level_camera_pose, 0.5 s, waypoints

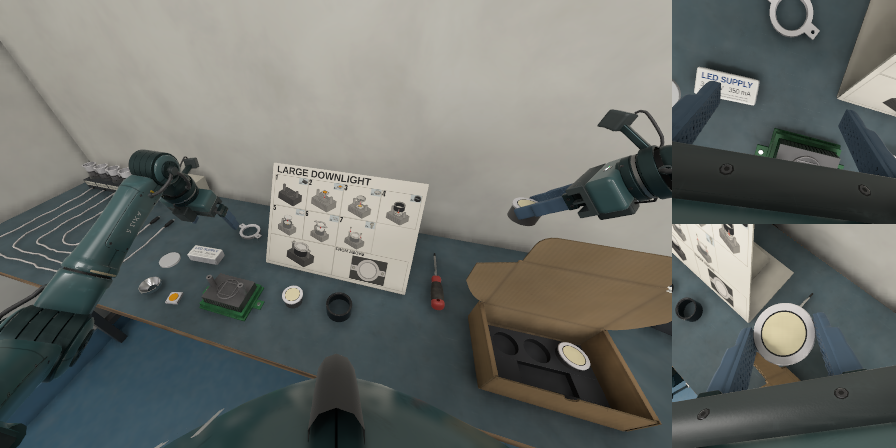R 358 260 346, -39 76 52, 80 0 60, 53. L -326 410 476, 7 94 34, 98 0 -20, 110. Base. Head 0 41. Camera 1375, 0 66 75, 100 0 0
R590565336461576552580500560053 L419602369507594534598500480110 B500500500 E500500

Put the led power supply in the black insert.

R590565336461576552580500560049 B504517495 E500499
